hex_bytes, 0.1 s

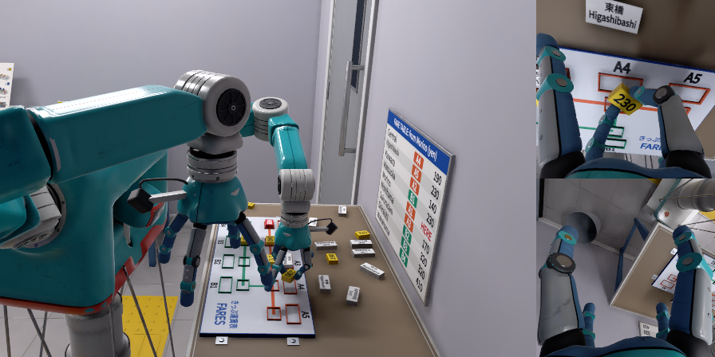R -60 317 517, 0 100 0, 32 0 95, 126, tips 0 -73 123, 72 0 123, 0 72 123, -72 0 123. L 70 561 898, 0 100 0, 82 0 -57, 21, tips 0 15 123, 89 0 115, 0 -19 124, -92 0 112. Base. Camera 1435, 1 35 94, 100 -3 0

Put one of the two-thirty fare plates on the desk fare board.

8008008008008008000008008008008008008008008008008008008006DC8078127F680763CF38800800800800800800800800800800800800800800800
